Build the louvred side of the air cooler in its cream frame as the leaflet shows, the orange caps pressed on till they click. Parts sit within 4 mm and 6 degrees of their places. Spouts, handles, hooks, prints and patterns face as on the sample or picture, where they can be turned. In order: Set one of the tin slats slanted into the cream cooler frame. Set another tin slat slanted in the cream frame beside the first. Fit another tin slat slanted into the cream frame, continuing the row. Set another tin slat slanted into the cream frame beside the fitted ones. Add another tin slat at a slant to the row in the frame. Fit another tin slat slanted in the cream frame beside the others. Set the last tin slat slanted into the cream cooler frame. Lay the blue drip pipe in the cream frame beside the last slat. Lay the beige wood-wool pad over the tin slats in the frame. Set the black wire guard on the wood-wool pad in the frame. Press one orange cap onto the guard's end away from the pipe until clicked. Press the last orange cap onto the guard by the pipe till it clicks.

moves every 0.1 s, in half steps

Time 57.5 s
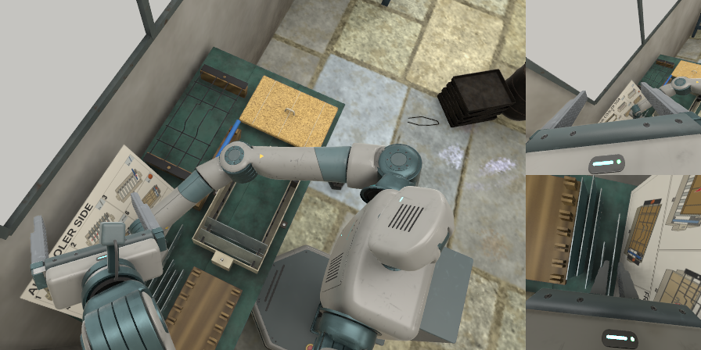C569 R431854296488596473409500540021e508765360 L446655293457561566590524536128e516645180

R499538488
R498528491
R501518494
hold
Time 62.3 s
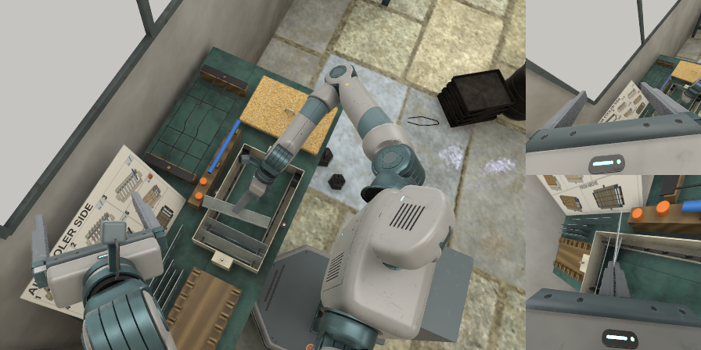C569 R506838346451576458525559577002e593775438 L447655293457561566590524536128e516646180

R557522512490522497500
R532512506
hold
hold
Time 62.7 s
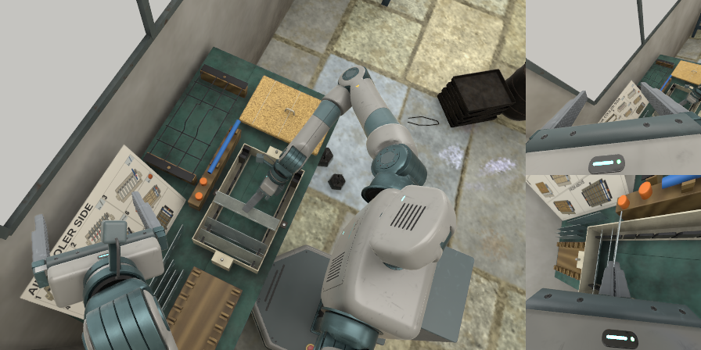C569 R513841348448575460533562571002e603777438 L447655293457561566590525536128e515646180

hold
hold
hold
hold
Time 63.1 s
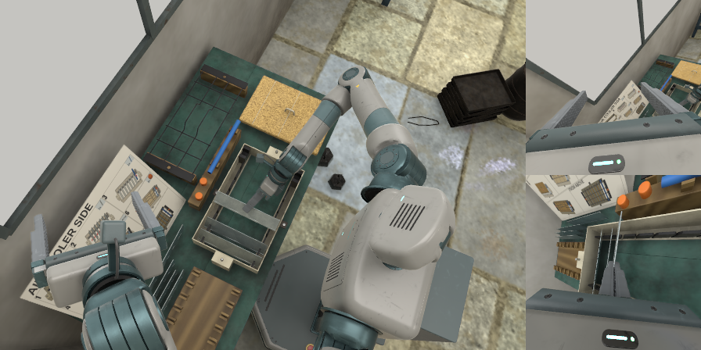C569 R513841348448575460533562571002e603777438 L447655293457561566590525536128e516646180

hold
R500500497
hold
hold
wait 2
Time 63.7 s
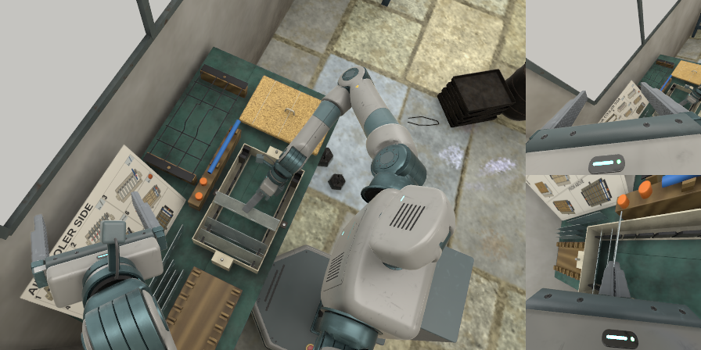C569 R513841347448575460533562571002e603777438 L446655293457561566590525536128e516646180

R500512497499500498500
R499526496
R498544494
R498556491
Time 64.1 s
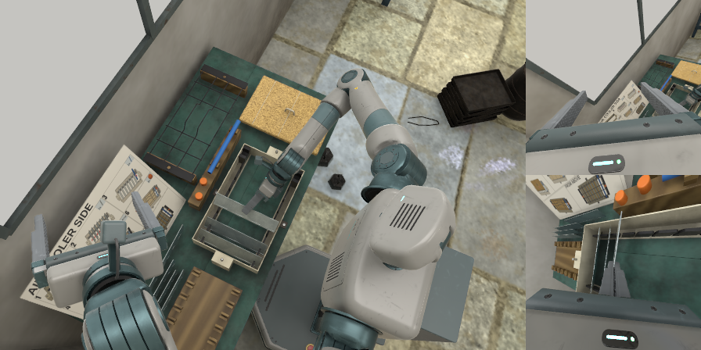C569 R512846347448575459534562571002e602779437 L447655293457561566590525536128e516646180

R496560485500502500500e493534480
R493556480
R491550474
R490544473500500500500
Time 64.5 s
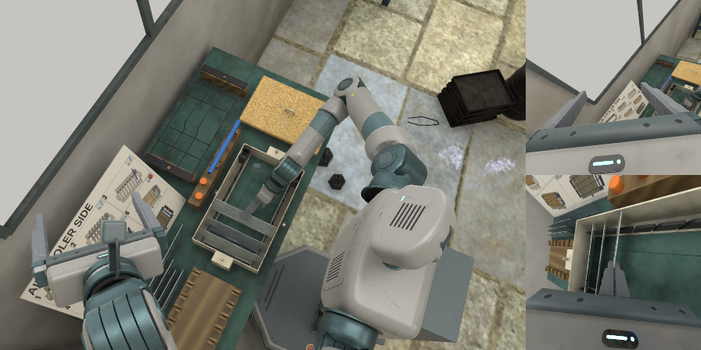C569 R511855344448575459534562571002e601785434 L447655293457561566590525536128e516645180

R490538473
R492532476
R495520484
R498508491
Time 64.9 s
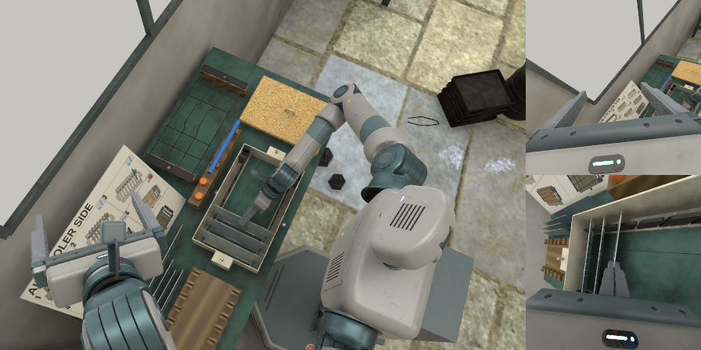C569 R509860340448575459534562571002e599790430 L446655293457561566590525536128e516645180

hold
hold
hold
R502498499500500500512
hold
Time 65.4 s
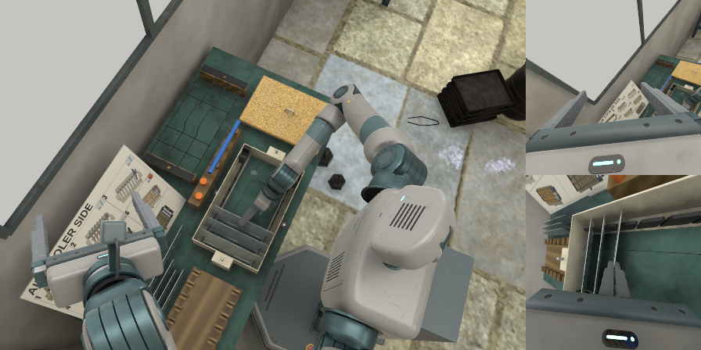C569 R509860340448575459534562571014e599790430 L447655293457561566590525536128e516645180

hold
hold
R504494502
R507484510
R509466518500498500500
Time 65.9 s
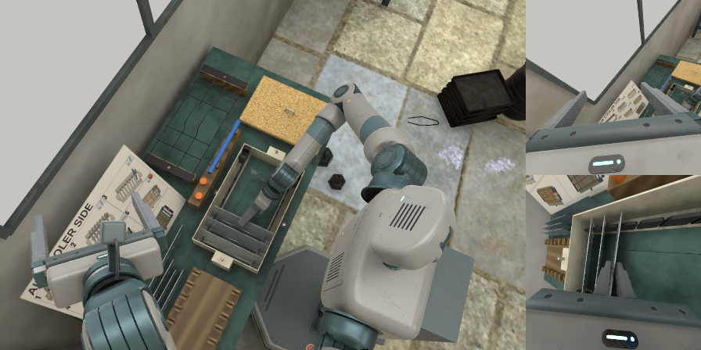C569 R510859341448575459534562571014e599790430 L446655293457561566590525536128e516645180

R510442527501494502500e502448533
R501424524507486502500e484436539
R486412508512474506500e452432536
R473408490518464507508
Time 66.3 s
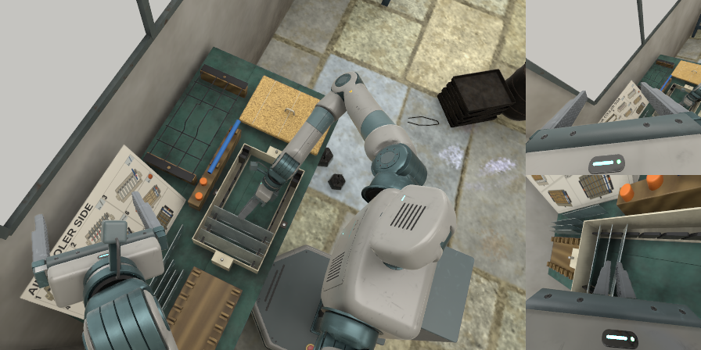C569 R509848344450576458526559576014e598781435 L447655293457561566590525536128e516645180

R462408479519458506500
R458410474520456507500
R457416472520456507500
R456424471520454507500e397436500
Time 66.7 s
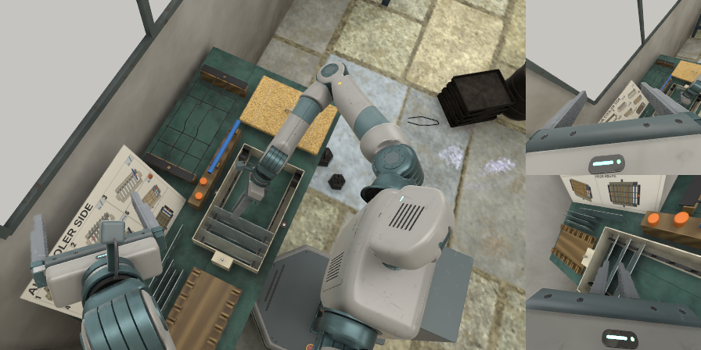C569 R502834340457579456505551586022e583772438 L446655293457561566590524536128e516646180

R452436469520454507500e391436492
R444448469520456507500
R440464467520456507500
R434478465520456507500
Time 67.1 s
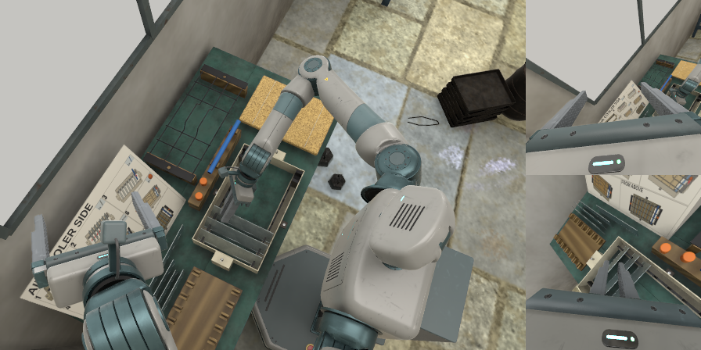C569 R493826335465582455481541589022e566763436 L447655293457561566590525536128e516646180

R430492463520456507500
R426504461520456507500
R423516460520456507500e396474441
R420526460520456507500
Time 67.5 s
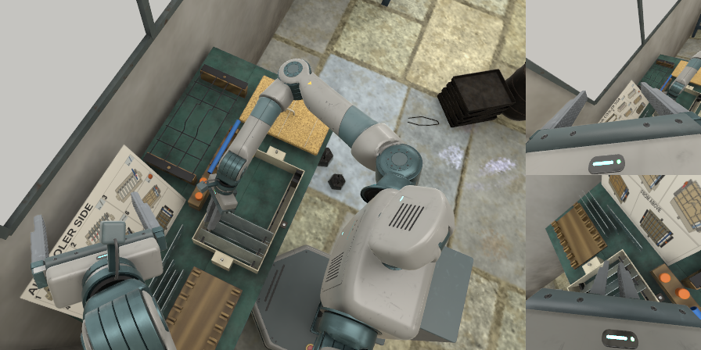C569 R481827329473586457458530586022e549758428 L446655293457561566590525536128e516646180

R417530460519456508500
R416534458519456508500
R416534458520456510500
R416536458522456509500
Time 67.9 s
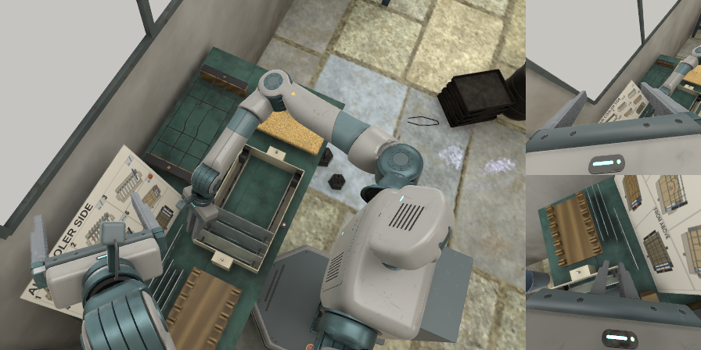C569 R467833323480590461437519575022e534756416 L446655293457561566590525536128e516645180

R417536460522456509500
R416536461522456509500
R418536461520456510500
R425540464519458508500
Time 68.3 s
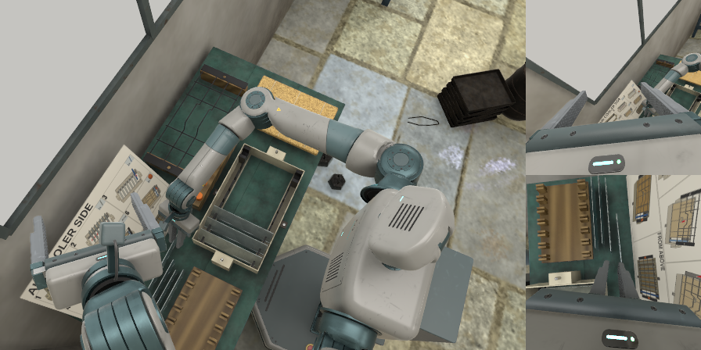C569 R453839316485593467419508558022e521756401 L446655293457561566590525536128e516645180

R439544468519460508500
R458546474516468508500
R477540482512476506500
R490528490508484504500
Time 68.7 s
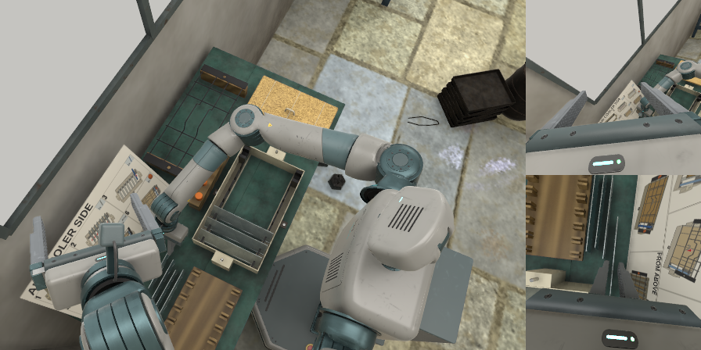C569 R446847312488595472410501544022e514758388 L446655293457561566590524536128e516645180

hold
hold
hold
hold
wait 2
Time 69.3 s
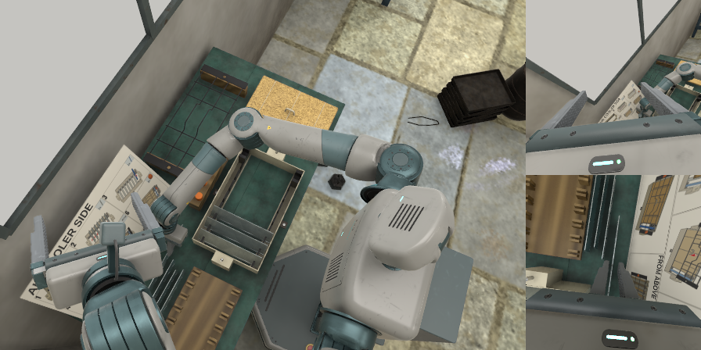C569 R445848311488596473409500541022e513759385 L446655293457561566590524536128e516645180

R504498502
hold
R505498504
hold
hold
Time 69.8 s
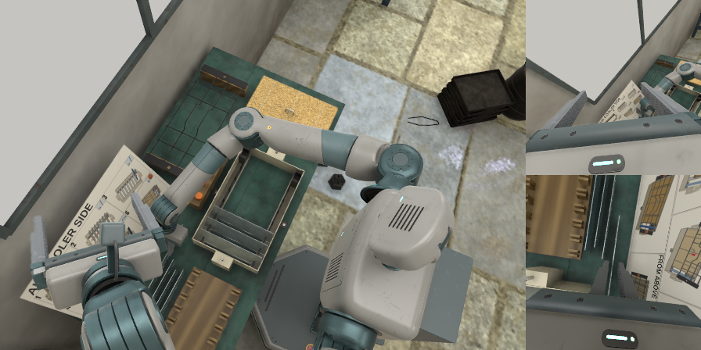C569 R446848312488596473409500541022e514759386 L446655293457561566590524536128e516645180

hold
R502506499
R500514497
R497528492
R496538491
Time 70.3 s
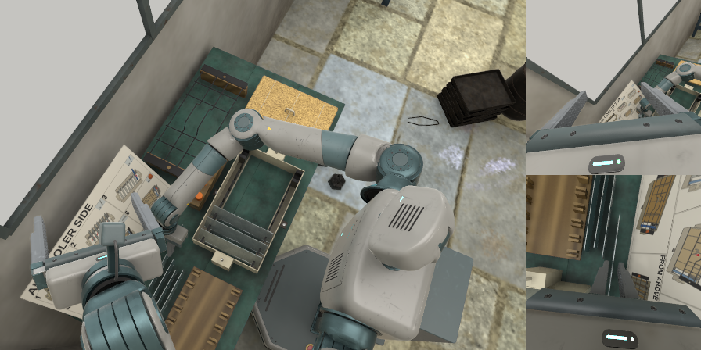C569 R445850311488596473409500541022e514760385 L446655293457561566590524536128e516645180

R496544488
R496544488
R499538488
R498528491500500503500
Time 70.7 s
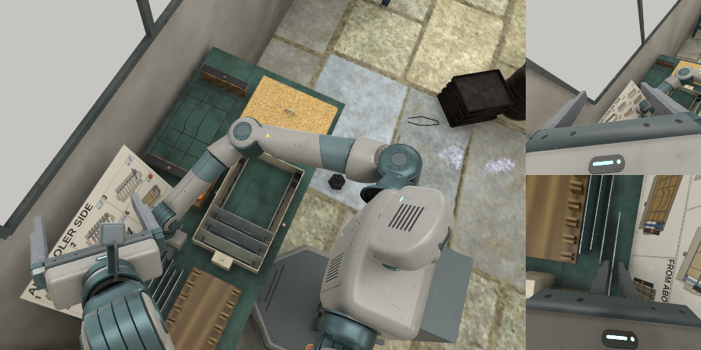C569 R444857309488596473409500541022e513765380 L446655293457561566590524536128e516645180

R501518494
hold
hold
R503498500500500500479
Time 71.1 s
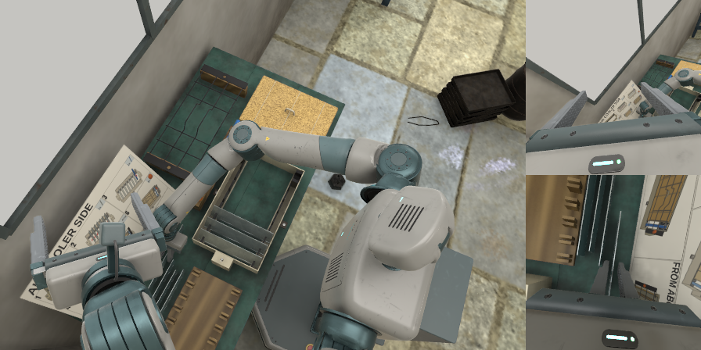C569 R444860308487595473409500541022e514767379 L446655293457561566590524536128e516645180

hold
hold
hold
hold
hold
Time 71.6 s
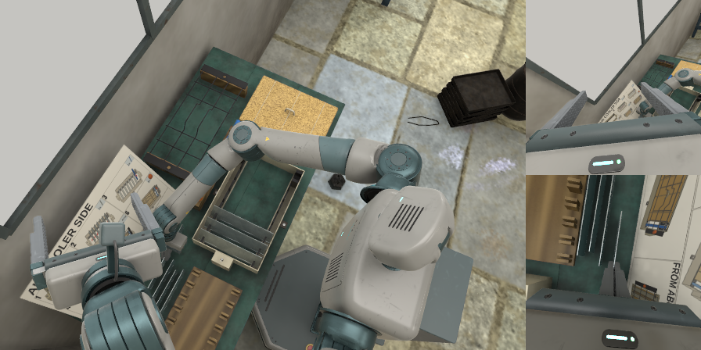C569 R444860308488595473409500541002e514767379 L446655293457561566590524536128e516645180

R502486503
R504470505
R507444510497506500500
R512424519493512498500
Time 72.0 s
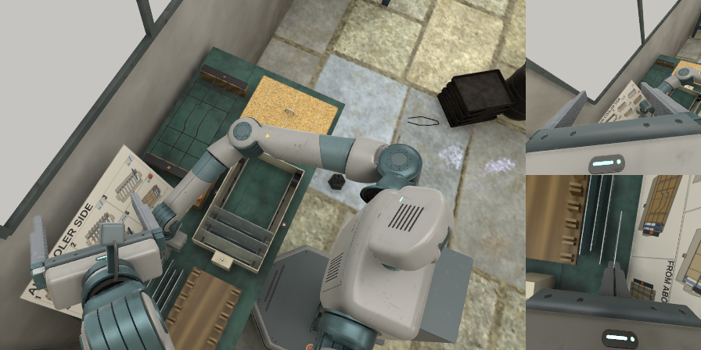C569 R444855309487595473409500543002e513765381 L446655293457561566590524536128e516645180

R519412536489524496500
R526410551484532495500e529458588
R533416560482538493500e539462596
R538422564480542493500e550470600
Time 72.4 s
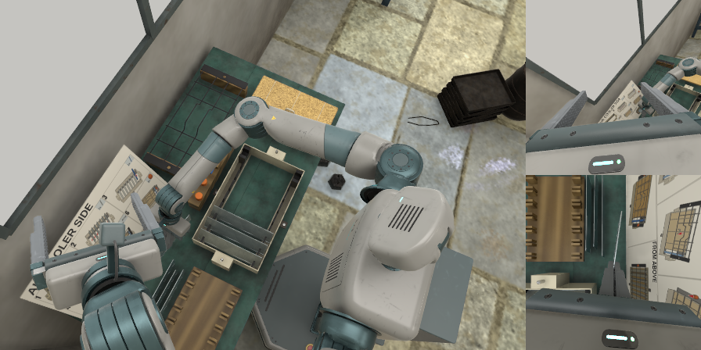C569 R448841317484593468418506557002e517758394 L446655293457561566590524536128e516645180

R546434561478544491500e557478595
R554446559478544491500
R564462555478542491500
R571472554480542493500
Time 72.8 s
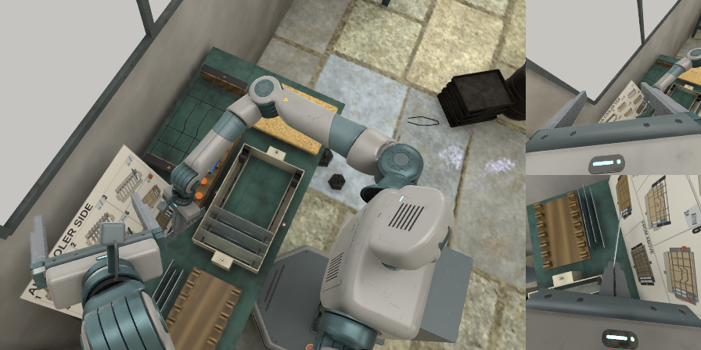C569 R456833326480590461435517574002e527754409 L446655293457561566590524536128e516645180

R578484551480542493500
R586492551480544493500
R590500547478544491500
R595506546478544491500
